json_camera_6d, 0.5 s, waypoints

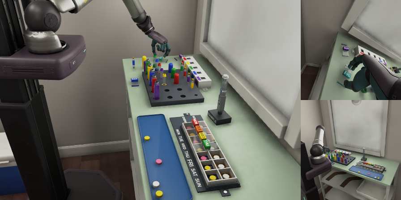R 54 -255 1457, 0 86 51, 98 11 -19, 40, tips 15 19 125, 24 74 125, 6 73 125, -10 40 66, -22 39 60. Base. Camera 571, -1 -86 -51
{"arm": {"position": [0.054, -0.255, 1.457], "rotation": [0.220, -0.498, 0.839, 0.976, 0.113, -0.189], "gripper": 0.040, "thumb": [0.015, 0.019, 0.125], "index": [0.024, 0.074, 0.125], "middle": [0.006, 0.073, 0.125], "ring": [-0.010, 0.040, 0.066], "little": [-0.022, 0.039, 0.060]}, "base": [0.000, 0.000, 0.000]}

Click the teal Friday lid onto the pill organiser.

{"arm": {"position": [0.055, -0.251, 1.456], "rotation": [0.219, -0.500, 0.838, 0.976, 0.112, -0.189], "gripper": 0.040, "thumb": [0.015, 0.019, 0.125], "index": [0.024, 0.075, 0.125], "middle": [0.006, 0.073, 0.125], "ring": [-0.010, 0.041, 0.065], "little": [-0.021, 0.039, 0.060]}, "base": [0.000, 0.000, 0.000]}
